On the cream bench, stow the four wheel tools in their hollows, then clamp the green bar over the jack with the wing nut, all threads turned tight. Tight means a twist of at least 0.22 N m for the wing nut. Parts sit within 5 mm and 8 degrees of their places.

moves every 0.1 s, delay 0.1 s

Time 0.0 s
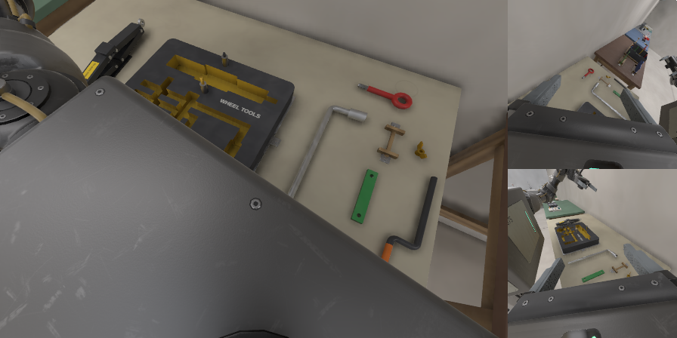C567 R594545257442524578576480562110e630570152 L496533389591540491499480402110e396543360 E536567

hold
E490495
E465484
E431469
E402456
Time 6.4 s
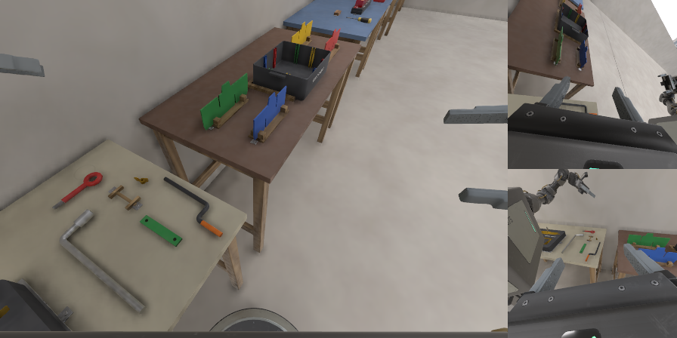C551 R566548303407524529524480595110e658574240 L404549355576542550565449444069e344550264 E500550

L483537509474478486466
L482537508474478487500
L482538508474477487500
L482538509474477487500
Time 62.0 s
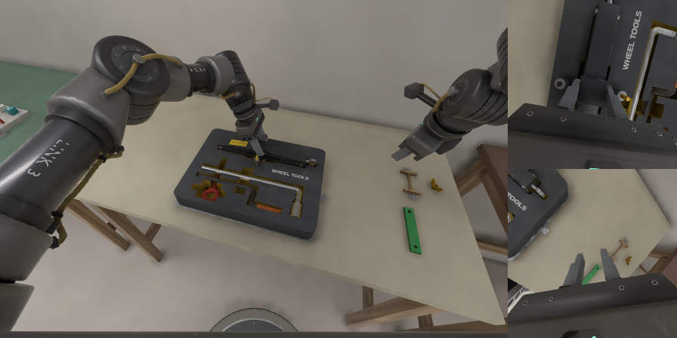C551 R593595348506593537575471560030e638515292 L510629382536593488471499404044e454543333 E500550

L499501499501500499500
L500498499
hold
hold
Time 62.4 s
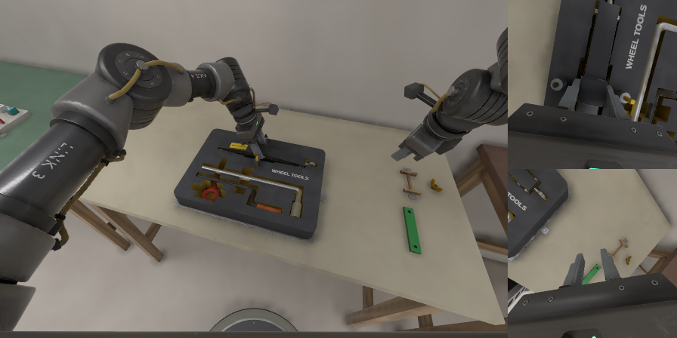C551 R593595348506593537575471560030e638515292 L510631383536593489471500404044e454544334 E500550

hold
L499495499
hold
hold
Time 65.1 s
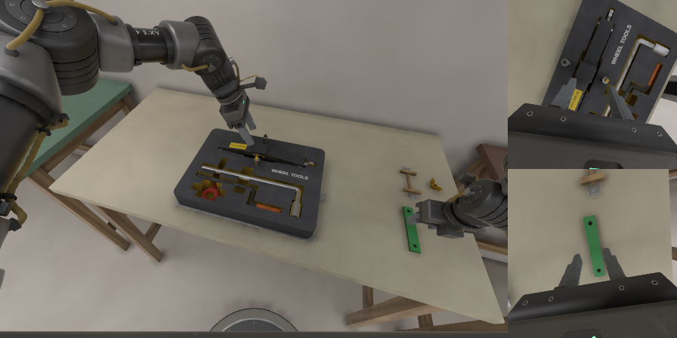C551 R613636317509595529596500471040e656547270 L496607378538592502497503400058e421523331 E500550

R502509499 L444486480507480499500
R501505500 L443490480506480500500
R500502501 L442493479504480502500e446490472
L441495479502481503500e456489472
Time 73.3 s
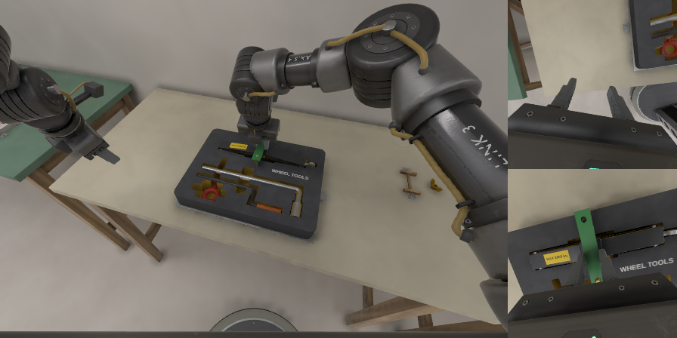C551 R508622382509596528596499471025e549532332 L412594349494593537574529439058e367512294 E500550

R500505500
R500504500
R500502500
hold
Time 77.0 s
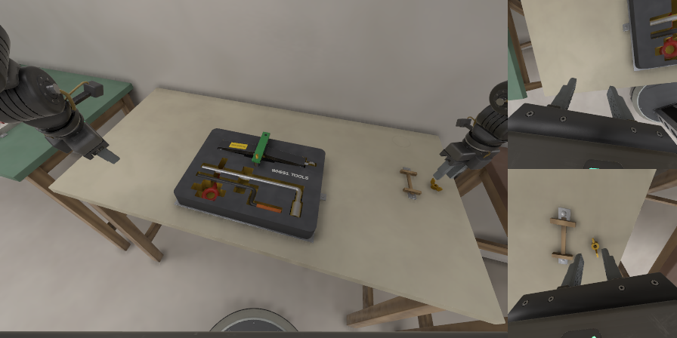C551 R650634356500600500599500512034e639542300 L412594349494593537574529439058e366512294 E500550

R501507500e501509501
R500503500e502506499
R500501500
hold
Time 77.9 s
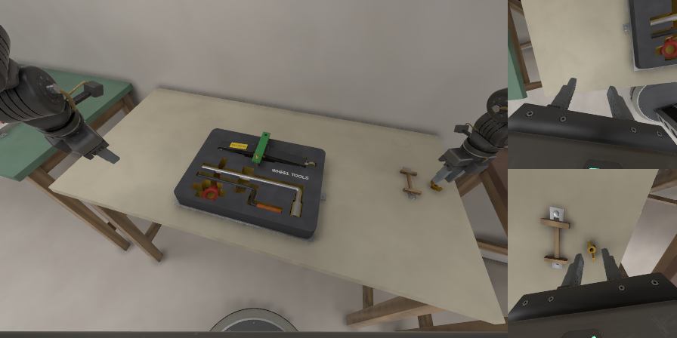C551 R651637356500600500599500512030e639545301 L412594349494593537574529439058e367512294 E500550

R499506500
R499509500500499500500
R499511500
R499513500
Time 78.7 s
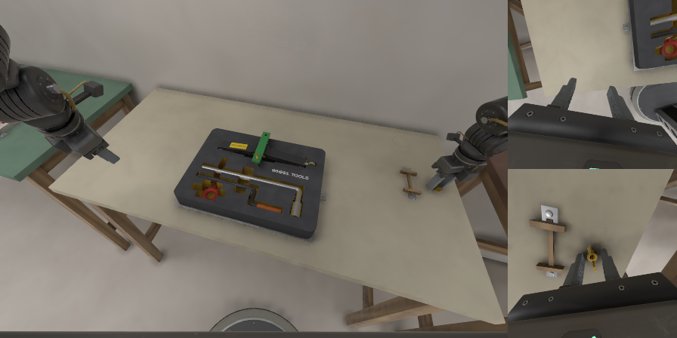C551 R650645356500600500599500513030e638550302 L412594349494593537574529439058e367512294 E500550

hold
hold
R500500500500500500470
hold
hold
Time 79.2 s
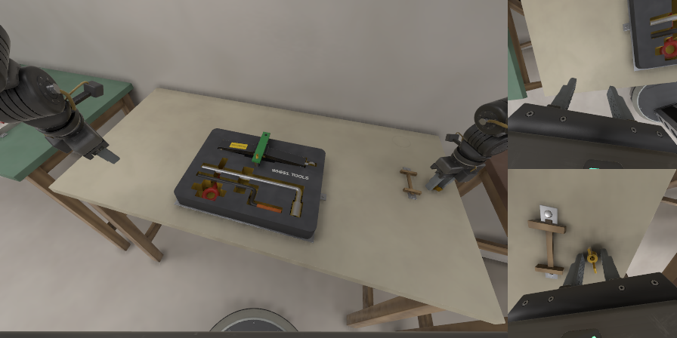C551 R650646357500600500599500513022e638550302 L412594349494593537574529439058e367512294 E500550

hold
hold
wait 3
R500486500
R498471500
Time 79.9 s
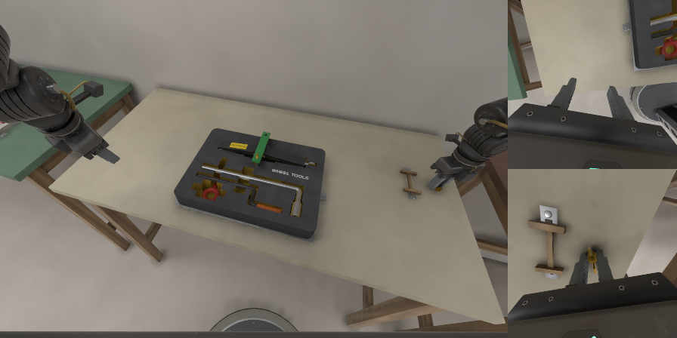C551 R650645356500600500599500513017e638549302 L412594349494593537574529439058e367512294 E500550

R489458500500499500500
R478452501
R463455503500498500500
R450462504500498500500e494475503
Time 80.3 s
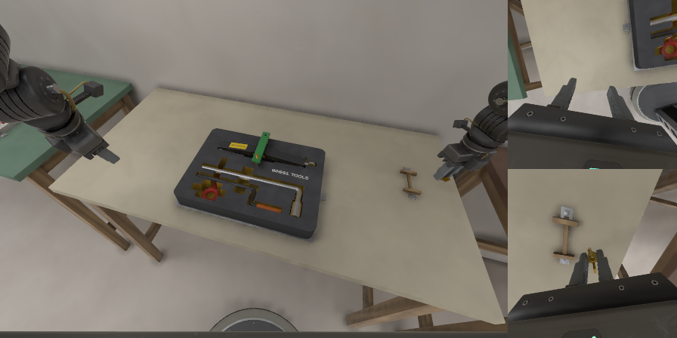C551 R644627357500600501599500514017e640538299 L412594349494593537574529439058e367512294 E500550

R442470505499497500500e487474510
R440476505e483478514
R437481506500498501500e479479517
R436483506500498501500e476480518
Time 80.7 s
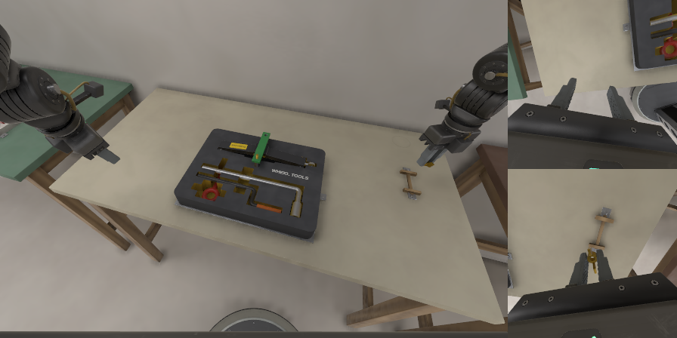C551 R620616359501600500599499517017e634528304 L412594349494593537574529439058e367512294 E500550

R437486505500498501500e474485520
R436489505500498501500e470488522
R435491505500498500500e464484523
R435492506499498500500e460486524
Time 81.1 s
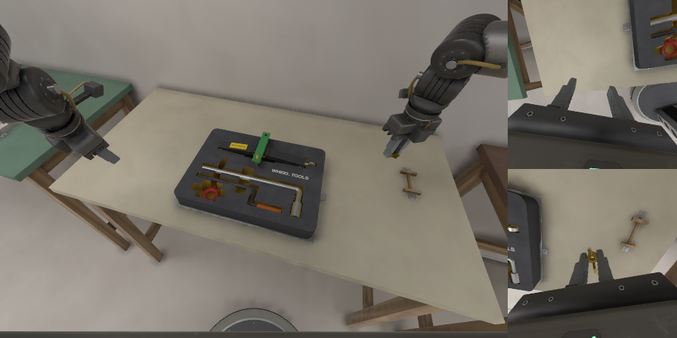C551 R593610362500600500598500520017e621522313 L412594349494593537574529439058e367512294 E500550

R435493506500497500500e458491524
R435495506e458496522
R435497505500498501500e455498521
R436498505500498501500
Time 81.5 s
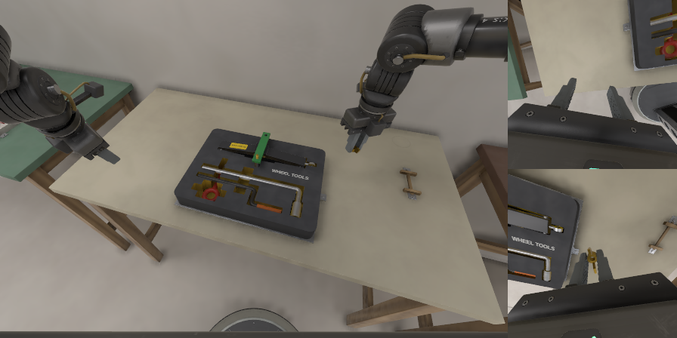C551 R565607365500600500597500523017e602519323 L412594349494593537574529439058e367512294 E500550

R435499506500498500500
R435500506500498500500
R435502506500497500500
R436504505
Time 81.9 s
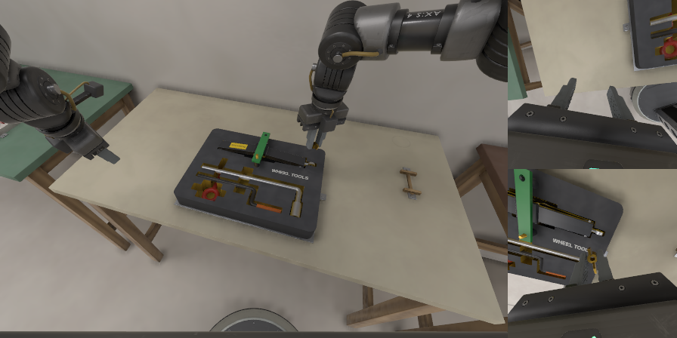C551 R538607367500600500597500526017e579520330 L412594349494593537574529439058e367512294 E500550

R439506505501498501500
R442508505501498501500
R452512504
R463514503500499500500
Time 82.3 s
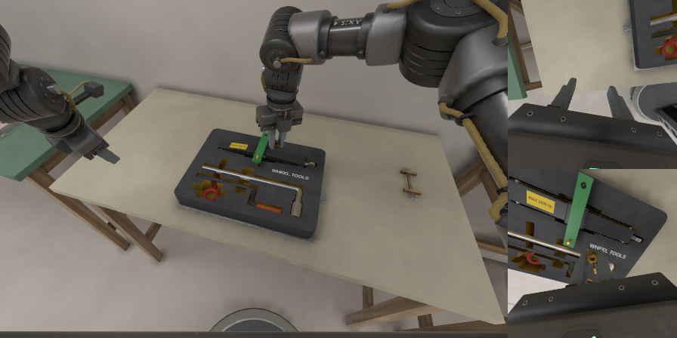C551 R512610369500600500596500529017e556525331 L412594349494593537574529439058e367512294 E500550

R480515502
R492514501
R500510500
R502505500
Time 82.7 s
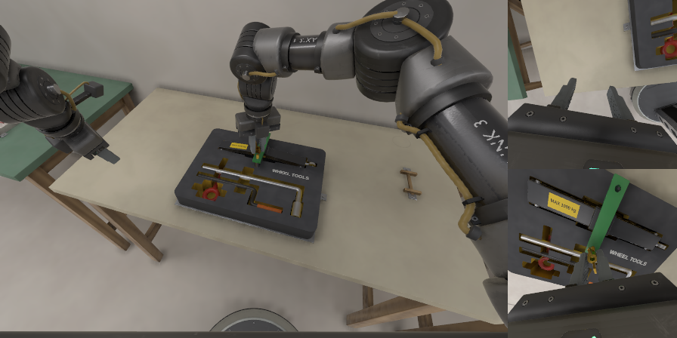C551 R505617370500600500595500530017e550530331 L412594349494593537574529439058e367512294 E500550

R501502500
R500501500
hold
hold
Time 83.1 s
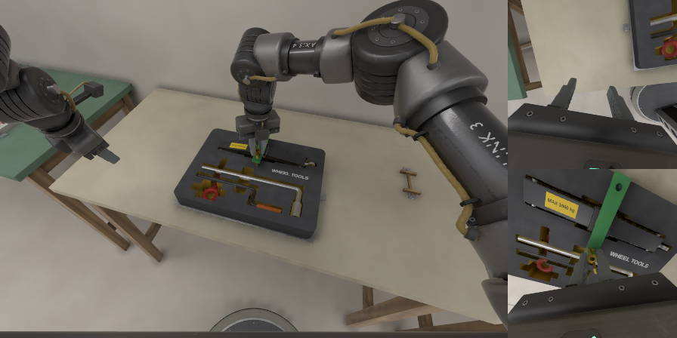C551 R505618370500600500596500530017e550530332 L412594349494593537574529439058e367512294 E500550

hold
hold
hold
R500501500
R500503500
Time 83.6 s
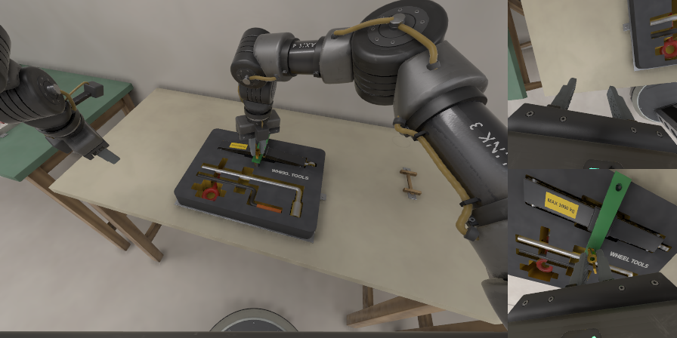C551 R505618370500600500596500530017e550530332 L412594349494593537574529439058e367512294 E500550

R501505500
R501505500
R500505500
R500504500501500500500
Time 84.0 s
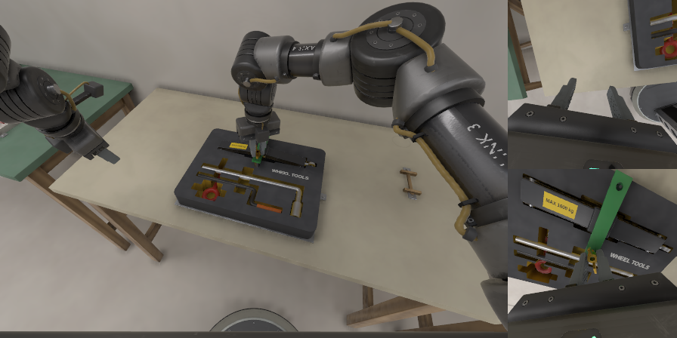C551 R505620370500600500596500530017e550532332 L412594349494593537574529439058e367512294 E500550

R500504500
R500504500
R500504500
R500503500
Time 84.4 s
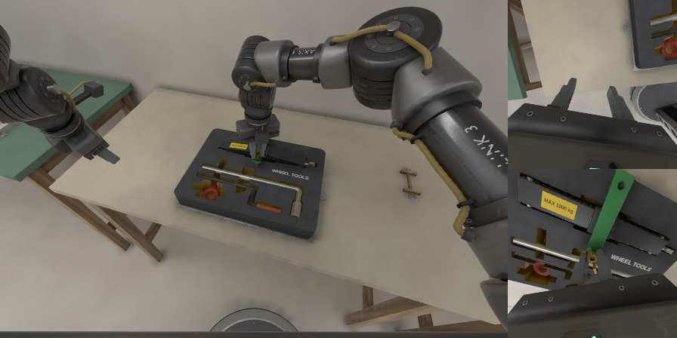C551 R505622370500600501596500530017e550533332 L412594349494593537574529439058e367512294 E500550

R501502500
R501503500
R501504500
R500500500
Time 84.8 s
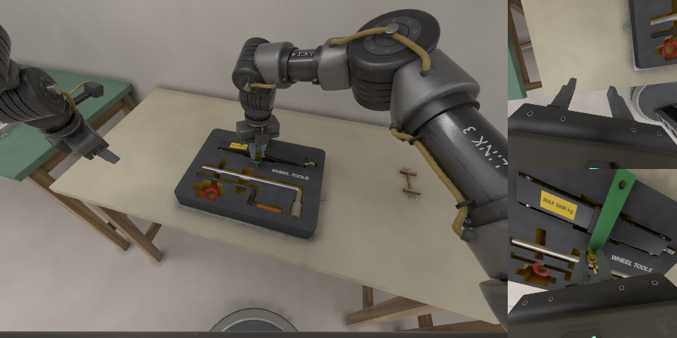C551 R505622371500600501596500530017e550533332 L412594349494593537574529439058e367512294 E500550

hold
hold
hold
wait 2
R501500500500523500500
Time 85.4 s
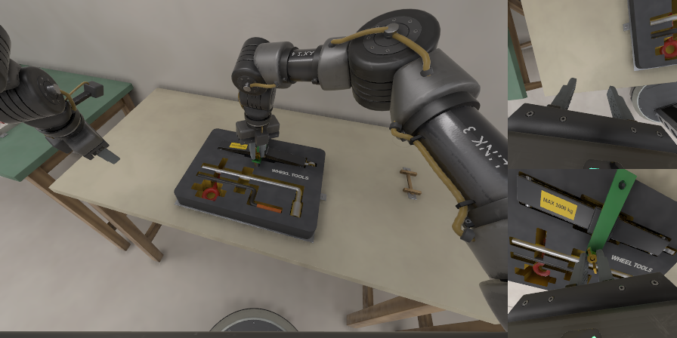C551 R505622370500600501596500530017e550533332 L412594349494593537574529439058e367512294 E500550

R501500500500546500500e500505501
R501500500500555500500e499500500
R501500500500556500500e500500500
R501500500500556500500e500501500
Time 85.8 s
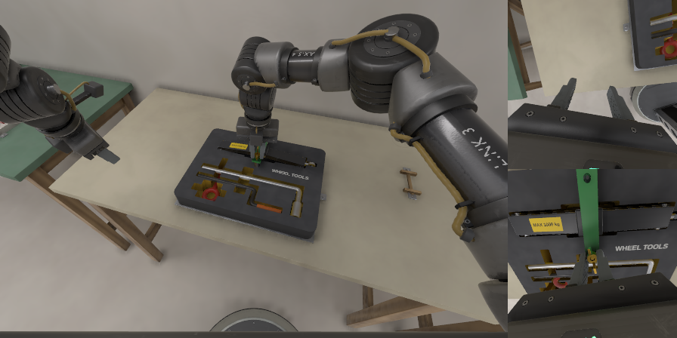C551 R505622370500600501595500468017e550534332 L412594349494593537574529439058e367512294 E500550

R500500500500556500500e501501500
R500500500500557500500e500497499
R500500500500553501500
R500500500500533500500
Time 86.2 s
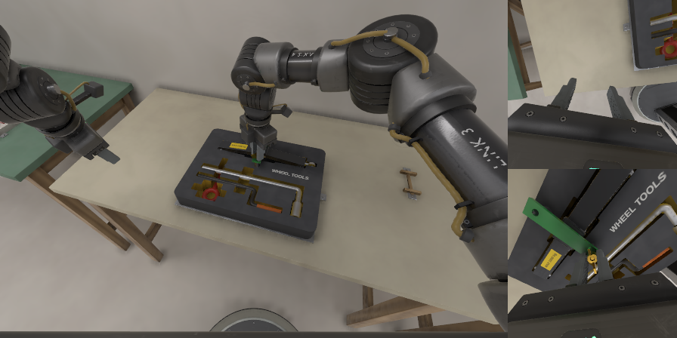C551 R505622370500600500541500409017e550534332 L412594349494593537574529439058e367512294 E500550

R500500501500512500500
hold
hold
R500497501500500500533
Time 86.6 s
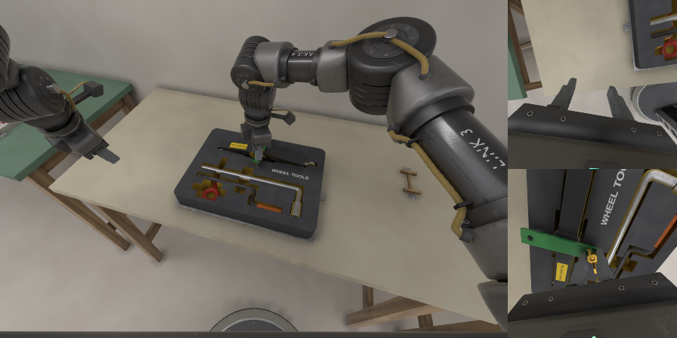C551 R505622370500600500523500403017e550535333 L412594349494593537574529439058e367512294 E500550

R500494501
R499492502e499490498
R496493502500498501500e494489497
R488496505500493500500
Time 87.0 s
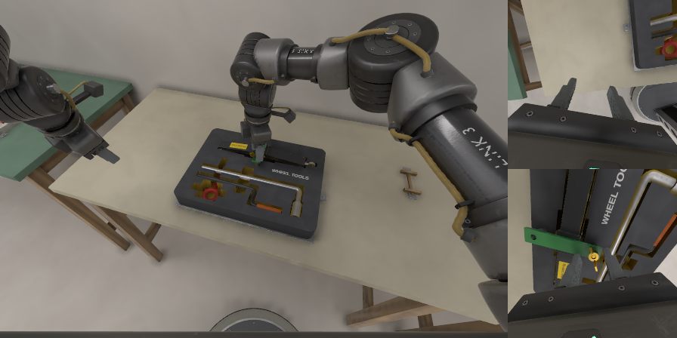C551 R505620371500600500523500403050e548532332 L412594349494593537574529439058e367512294 E500550

R481499508500487500500
R480501512500484500500
R485501516500483500500
R494500518501484500500
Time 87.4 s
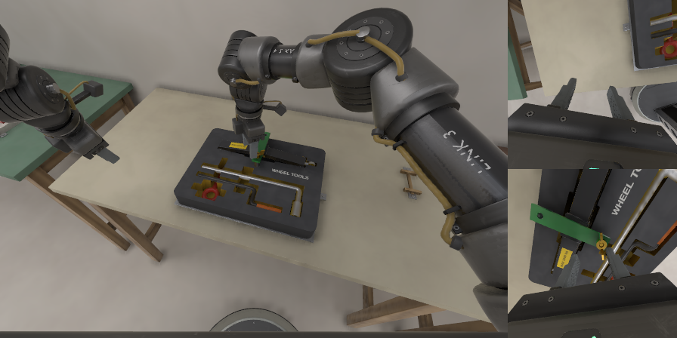C551 R498619375500600499540499409051e536534328 L412594349494593537574529439058e367512294 E500550

R501499519501484500500
R510500514501483500500
R515500507501483500500
R519500498500484500500
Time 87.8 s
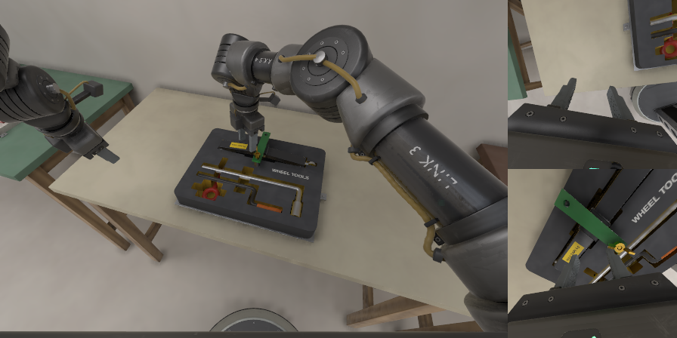C551 R499619381500600500561500421050e534534328 L412594349494593537574529439058e367512294 E500550

R517500489500484500500
R510500481500484500500
R504499476500483500500
R494500475500483500500
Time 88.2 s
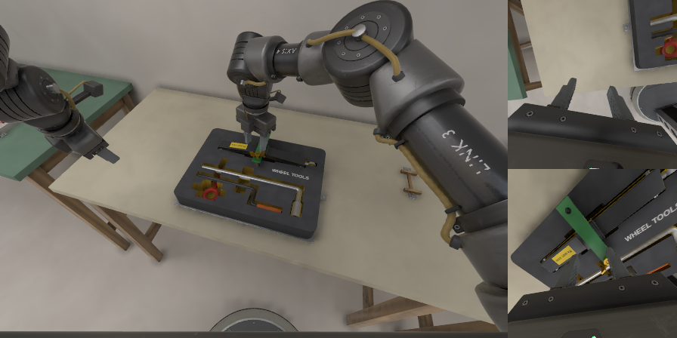C551 R504619376500600501578500438049e544528330 L412594349494593537574529439058e367512294 E500550

R486499478500484500500
R479500485499484500500
R477499494499484500500
R479500503500484500500e475507495
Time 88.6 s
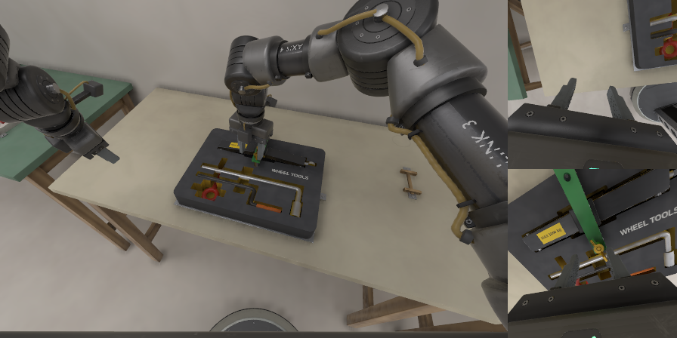C551 R498619369500600501591500458050e540526329 L412593349494593537574529439058e366512294 E500550

R483500511500483500500e478514496
R492500515500483500500e482514497
R502500517500484500500e489510498
R511500514500484500500e502503501
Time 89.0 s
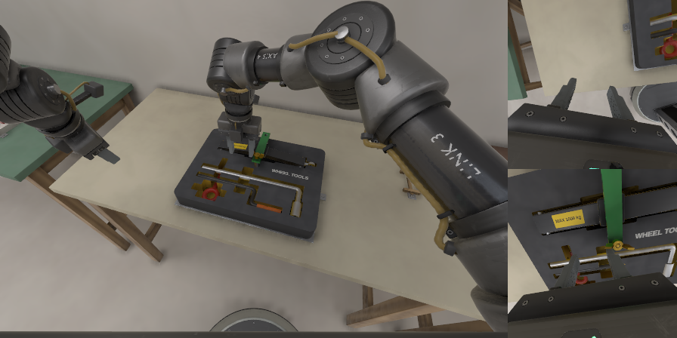C551 R493619373501600500598499482050e533531327 L412594349494593537574529439058e367512294 E500550

R518501507500484500500e515499505
R521500498500483500500e528495508
R521500490501484500500e531490508
R517500482500484500500e530485505
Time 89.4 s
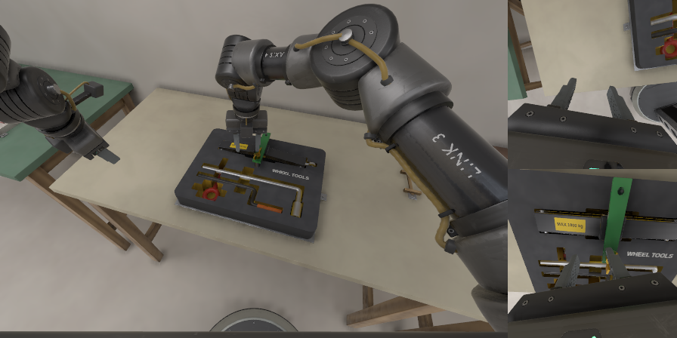C551 R500619374500600500600500506049e542529330 L412594349494593537574529439058e367512294 E500550

R509500476500484500500e523485502
R500500475500484500500e512489500
R491499476500483500500e501493499
R484499483499484499500
